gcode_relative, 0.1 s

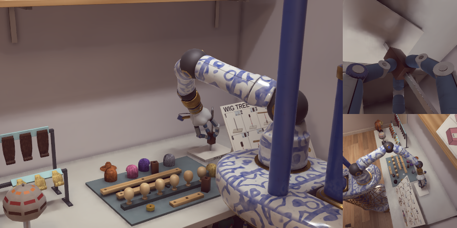R 625 -204 92, 3 -54 -84, 6 -84 55, 20, tips 0 -14 145, 19 7 146, -19 8 146. Base. Camera -736 964 747, 78 -55 -30, -58 -82 1

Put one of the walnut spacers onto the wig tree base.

G91 G1 X0.5 Y-0.3 Z-11.0 A0.0 B0.0 C0.0 S5.6
